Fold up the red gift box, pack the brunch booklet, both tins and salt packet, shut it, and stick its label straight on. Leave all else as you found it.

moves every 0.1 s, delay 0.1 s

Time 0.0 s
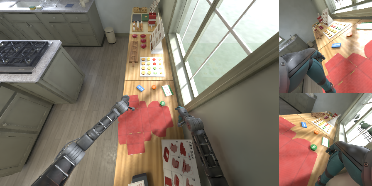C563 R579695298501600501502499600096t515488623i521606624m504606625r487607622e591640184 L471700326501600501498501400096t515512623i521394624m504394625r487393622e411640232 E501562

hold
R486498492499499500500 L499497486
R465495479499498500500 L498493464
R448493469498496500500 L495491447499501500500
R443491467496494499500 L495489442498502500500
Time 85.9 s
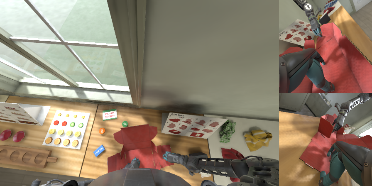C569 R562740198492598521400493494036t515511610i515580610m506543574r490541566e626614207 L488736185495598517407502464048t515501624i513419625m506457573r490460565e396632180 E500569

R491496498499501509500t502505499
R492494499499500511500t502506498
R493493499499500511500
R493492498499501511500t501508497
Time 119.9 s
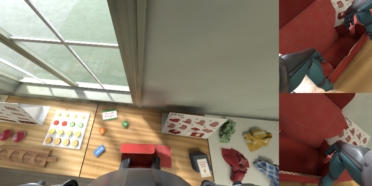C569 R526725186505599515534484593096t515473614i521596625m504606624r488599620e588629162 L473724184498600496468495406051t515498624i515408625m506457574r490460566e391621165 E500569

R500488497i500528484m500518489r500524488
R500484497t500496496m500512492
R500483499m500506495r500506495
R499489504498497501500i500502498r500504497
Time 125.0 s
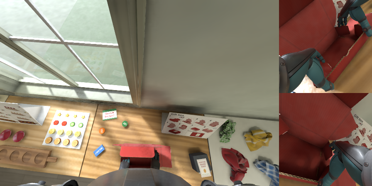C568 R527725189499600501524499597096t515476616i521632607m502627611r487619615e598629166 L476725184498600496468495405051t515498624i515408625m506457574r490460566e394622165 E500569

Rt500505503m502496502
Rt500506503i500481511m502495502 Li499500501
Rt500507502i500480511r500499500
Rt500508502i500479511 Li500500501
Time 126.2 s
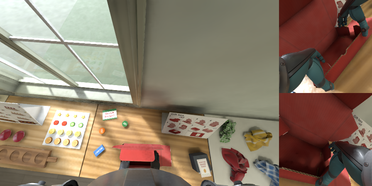C568 R526724189499600502524498597096t515492622i520627611m502620615r488616617e598629166 L476725184498600496468495405051t515498624i515408625m506457574r490460566e394622165 E500569

Rt501512503i500474512m501494503
Rt501513502i500473512m501494502
Rt501515502i500472512m501494502r500499501
Rt501517502i499471512m501494502r500498501
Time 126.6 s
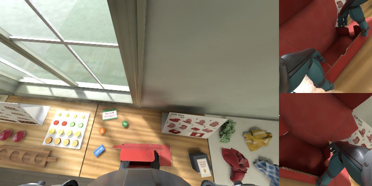C568 R526724189499600502524498597096t515493623i521626612m503617617r488614617e598629166 L476725184498600496468495405051t515498624i515408625m506457574r490460566e394622165 E500569

Rt501518502i499470512m501495502
Ri499470513m501496502
hold
Rt501518502i498469513m501496501r500499501
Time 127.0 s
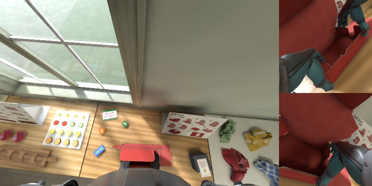C568 R526724189499600502524498597096t515495623i522627612m503613618r488612618e598629166 L476725184498600495468495405051t515498624i515408625m506457574r490460566e394622166 E500569

Rt501519502i498468513m501496502r500498501
Rm501496502
hold
Rt501520502i498467513m501496501r500499501 Li499501500
R504510503
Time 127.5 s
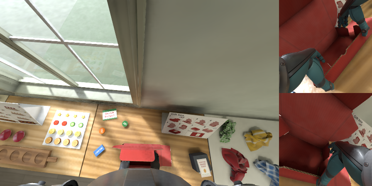C568 R526724189499600502523498597096t514495623i522627613m503611620r488611619e598629166 L476725184498600495468495405051t515498624i515408625m506457574r490460566e394622166 E500569

hold
hold
Rt501521501i498466513m501497501r500499501
Li499502500
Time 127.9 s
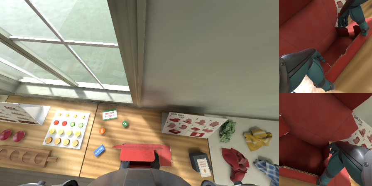C568 R526724189499600502523498597096t514496623i523626613m503610620r488610620e598629166 L476725184498600495468495405051t515498624i515408625m506457574r490460566e394622166 E500569

Li500502500
Rt501522501m501497501r500498500
Li500502501
hold
Ri497465513m500497501
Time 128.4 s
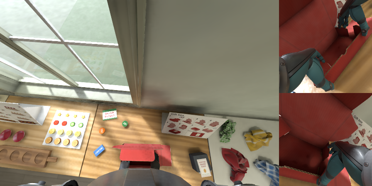C568 R526724189499600503523498597096t514498624i524625614m504607621r488608621e598629166 L476725184498600496468495405051t515498624i515408625m506457574r490460566e394622166 E500569

L499501501501500500500
Rt502520501m501497501r499499501 L496501500502504499500
Rt502524502i497456514m501491504r499496501 L493501500504509498500
Rt502522504i497460514m501491505r500490500 L492502500506511497500
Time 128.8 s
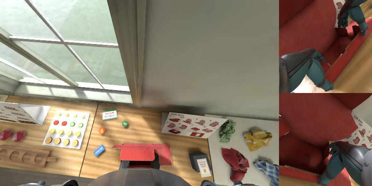C568 R526724189499600502523498597096t513499624i524625614m503606622r488607621e598629166 L475725184499600497466497406051t515498624i515408626m506457574r490460566e393622166 E500569

Rt502512503i497466512m501495503 L492502500506512498500i499502500
R504512502t502507502i496470511m500500501 L492500501505514501500
Rt502502501i497473510m500503500r500499500 L494499503504516505500i499503499
Rt502500501i497474510 L494499503504517507500
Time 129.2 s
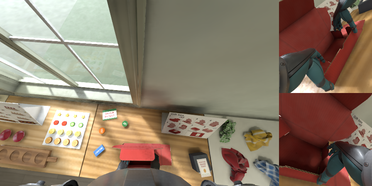C568 R526723189499600503523498597096t513498625i524621617m503600626r488597621e598629166 L472726184501600506449506414051t515498624i515408626m506457574r490460566e388621170 E500569

Rt502500500i497476509m501504499 L494499504504517507500
Rt502500500 L493499504504518507500
Rt502501501i497477509 L494498504504518507500
Rt502501501m502503500 L494498503504517507500i500501501
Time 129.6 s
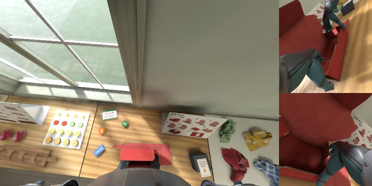C568 R526723189499600502523498597096t513492624i523621617m502602625r488597621e598629166 L470725186493599513428504431051t515498624i515409625m506457574r490460566e385620173 E500569

Rt502500500 L494499503504516507500
Rt501500500 L496500503503510504500i500501501
L498500502
Rt501502501
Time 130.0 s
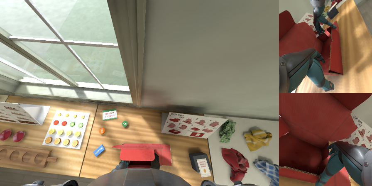C568 R526723189499600503524497597096t514491624i523621617m502603625r488597621e598629166 L467724187488597521414500449052t515498624i515407626m506457574r490460566e383618176 E500569

Rt501502501
Rt501502501
Li501503500
L500500503500503500500t500495500i500499500
L500500505500508500500
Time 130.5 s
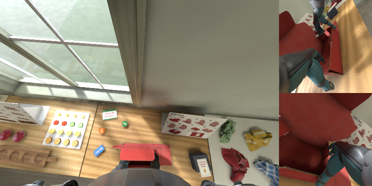C568 R526724189499600503524497597096t514491624i523621617m502603625r488597621e598629166 L467724187488597521414500449051t515498624i515408625m506457574r490460566e382618176 E500569

L500500506500511500500t500495500i500498500
L501501507500512500500t500495500
L502500507500513500500t500495500
L502500507500513500500t500496500
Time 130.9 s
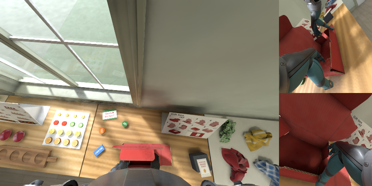C568 R526724189499600503524497597096t514491624i523621617m502603625r488597621e598629166 L468725189491597522408500462046t515493624i515406626m506457574r490460566e381618179 E500569

L501500507500513500500t500496500
L501500507500513500500t500496500
L501500507500512500500
L501500507500512500500t500497500
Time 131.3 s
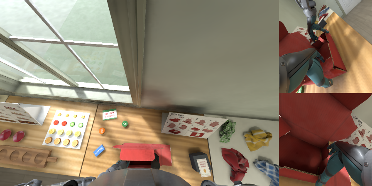C568 R526724189499600503524498597096t514491624i523621617m502603625r488597621e598629166 L469724191496597524402500481041t515487624i515406626m506457574r490460566e378618184 E500569

L501501506499510503500
L501501505499505507500t500498500
L501501503498501509500t500502500
L500502502498500510500t501494499i501509501m500500499r500500499
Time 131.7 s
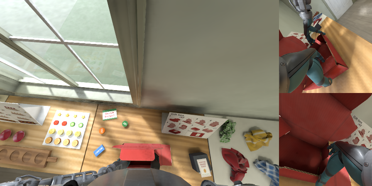C568 R526724189499600503524497597096t514491624i523621617m502603625r488597621e598629166 L470725193494597524400496494039t515485624i515406625m506457574r490460566e378619190 E500569

L500502502498500511500t501482497i501522501m500500497r500500497
L501502501498500511500t502470493i502534498
L499502501498501511500t502472492i502535495m500500497r500500497e509510508
L500502502498501511500t503472491i503530493m500500497r500500497
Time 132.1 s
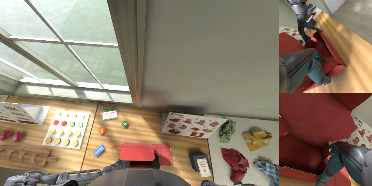C568 R526723189499600503524498597096t514491624i523621617m502603625r488597621e598629166 L469725193480596521402480495022t515475623i515419627m506457572r490460563e380623193 E500569

L503501502499500508500t504468488i503524491m500500497
L501501501500500504500m500500497r500500497
Lt503466486m500500497
L500502502m500500497r500499497
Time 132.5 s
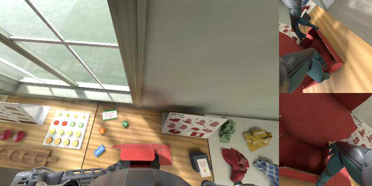C568 R526724189499600503524497597096t514491624i523621617m502603625r488597621e598629166 L468725193469593519405469496007t515466623i515433624m506456568r490460559e383626195 E500569

Lt504468485m500500497
L500503502i504523491m500500497
Lm500499498r500499499
L499503502
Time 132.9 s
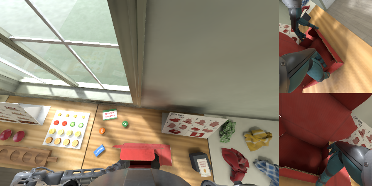C568 R526724189499600503523497597096t514491624i523621617m502603625r488597621e598629166 L468725193469593519405469496006t515465623i515433624m506456564r490459557e383626195 E500569

hold
Lt504470486m500499499r500499499
Rt501503501i498476509
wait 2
Lt503477491i503517495e502501495
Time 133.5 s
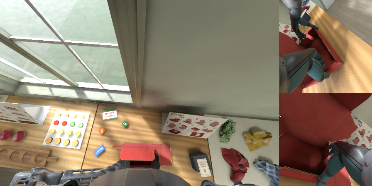C568 R526724189499600503524497597096t514492624i523621617m502603625r488597621e598629166 L468725193470593519405470496006t515465623i515432624m506455562r490457556e383626195 E500569

Lt503482493i503512497e502499486
Rt501503501m501501500 Lt502485495i502509498e503498478
Lt502487496i502506499e504497476
Lt501489497i501504500e505497476
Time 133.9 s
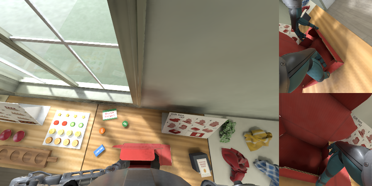C568 R526724189499600503524497597096t514492624i523621617m502603625r488597621e598629166 L468725193469593519405470496007t516465623i515432624m506455562r490457556e383625190 E500569

Lt501490497i500503500e506496475
Lt501491497i500502499e507496475
Li500501500e508496475
L499503501501500497500t501492498e503494481
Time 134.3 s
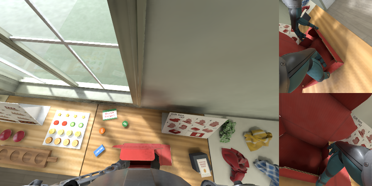C568 R526724189499600503524497597096t514492624i523621617m502603625r488597621e598629166 L468725193469593519405469496008t515466623i515431625m506455562r490457556e385623179 E500569

L498503501501499490500e494489492
L497502501501499484500i501501500
L496502501501500481500
L497502501501500482500t502490498i501503500
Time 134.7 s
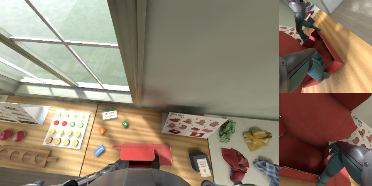C568 R526724189499600503524497597096t514492624i523621617m502603625r488597621e598629166 L468726193482596520402482495008t515465623i515431625m506455562r490457556e383618175 E500569

L498501501501500486500
L499500500500500489500
L500501500500500490500t501493498i500504499
L500501500501500490500i500505499
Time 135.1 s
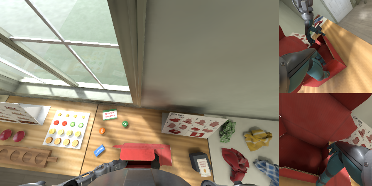C568 R526724189499600503524497597096t513492624i523621617m502603625r488597621e598629166 L467726193502598521400503496006t515463624i516430625m506455562r490457556e380614174 E500569

L500501500501500490500
L500501500500500490500t502493498i500504499
L500501500500500490500
L500501500500500488500
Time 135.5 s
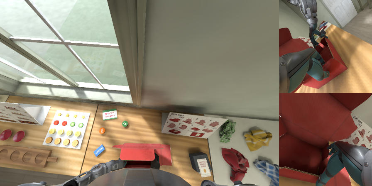C568 R526724189499600503524497597096t513492624i523621617m502603625r488597621e598629166 L467726193516596521402517496005t515463623i515431625m506455562r490457556e381613170 E500569

L499501499501500485500
L499502500501500485500
L500504500500500490500
L501506500t503494498
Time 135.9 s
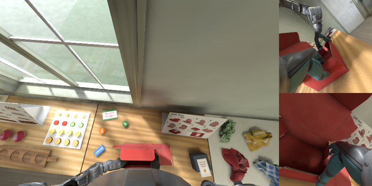C568 R526724189499600503524497597096t513492624i523621617m502603625r488597621e598629166 L466726193533592522406535496004t514462623i515431625m506455562r490457556e383614168 E500569

L501508500500500498500
L501509500500500498500
L501511500t502497499i501505499
L501513500500500499500
